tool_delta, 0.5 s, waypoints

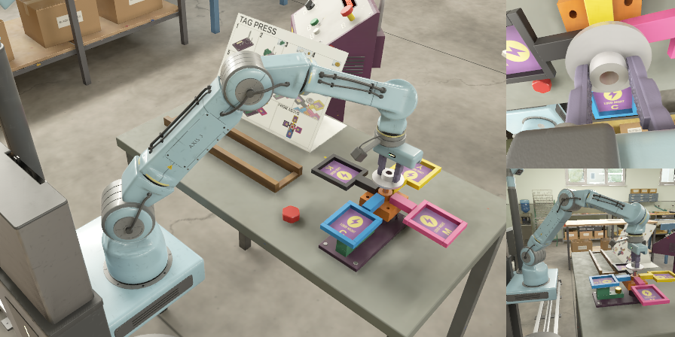R 305 794 999, 0 100 0, 72 0 -69, 30. Base. Camera 952, 0 62 79, 100 0 0

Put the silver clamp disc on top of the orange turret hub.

R500500527500500500491 B500500500
